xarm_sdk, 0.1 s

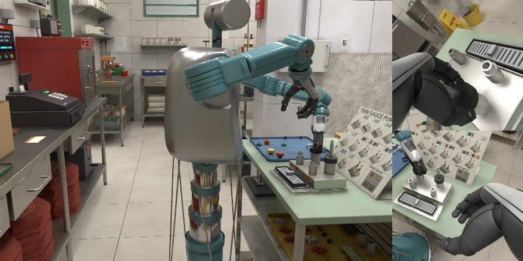R 258 -323 334, -35 43 -83, 94 13 -33, 40, tips 15 19 125, 21 74 125, 4 74 125. L 459 -2 116, 1 3 -100, 22 97 3, 44, tips 16 -17 124, 24 -76 125, 6 -75 125. Base. Camera -53 -1414 529, 1 97 -23, 100 -1 0
right.set_servo_cartesian([258.0, -322.6, 334.5, -158.4, -26.7, 87.7])
right.set_gripper_position(356)
right.move_thumb(15.2, 19.0, 124.6)
right.move_index(21.1, 74.4, 125.1)
right.move_middle(4.2, 74.0, 124.9)
left.set_servo_cartesian([459.0, -2.0, 116.1, 178.3, 0.3, 167.0])
left.set_gripper_position(388)
left.move_thumb(15.5, -16.8, 124.5)
left.move_index(24.1, -75.7, 125.2)
left.move_middle(6.3, -75.4, 124.8)
base.move(0.0, 0.0, 0.0)

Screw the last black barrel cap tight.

right.set_servo_cartesian([258.5, -322.9, 334.2, -158.4, -26.7, 87.6])
right.move_thumb(15.3, 19.1, 124.6)
right.move_index(21.1, 73.9, 125.2)
right.move_middle(4.1, 73.6, 124.2)
left.set_servo_cartesian([458.9, -1.8, 116.1, 178.2, -0.8, 139.5])
left.set_gripper_position(262)
left.move_thumb(14.5, -19.8, 124.5)
left.move_index(24.1, -73.7, 125.2)
left.move_middle(6.3, -73.4, 124.8)
